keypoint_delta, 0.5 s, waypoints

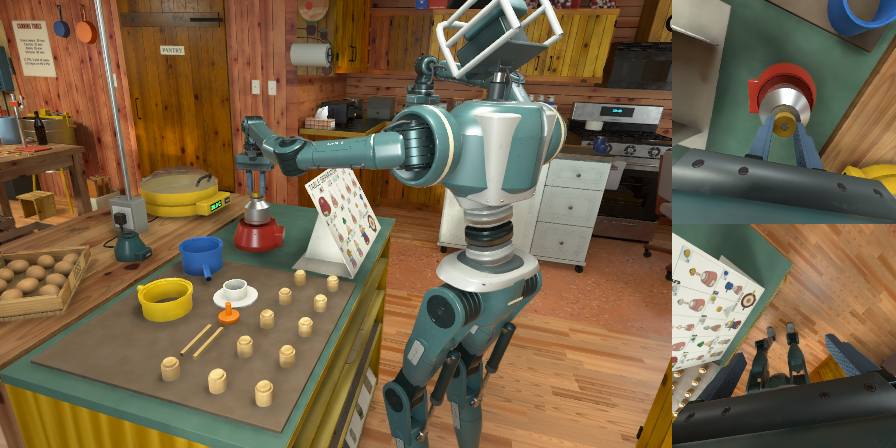R 289 191 1390, 0 100 0, 83 0 56, 110. L -248 382 1275, 1 100 -1, -99 1 14, 28. Base. Camera 566, 1 36 93, 100 -3 0

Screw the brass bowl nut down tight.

R500500500 L500500497543500513461501489 B500500500
